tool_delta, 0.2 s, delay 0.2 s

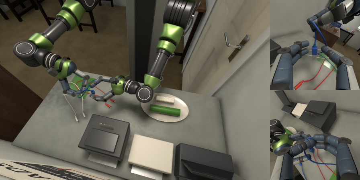R -216 444 282, 53 65 -55, -85 36 -40, 0, tips 0 -7 129, 12 5 131, -12 6 130. L -186 483 316, -97 17 -17, -21 -25 95, 31, tips 0 25 145, 12 -23 147, -12 -24 146. Base. Camera 635, 0 83 55, 100 0 0

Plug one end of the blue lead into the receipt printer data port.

R500500500500500500501t500505497i500496497m500495497 L500500500499500501487t500492500i500507500m500506500 B500500500
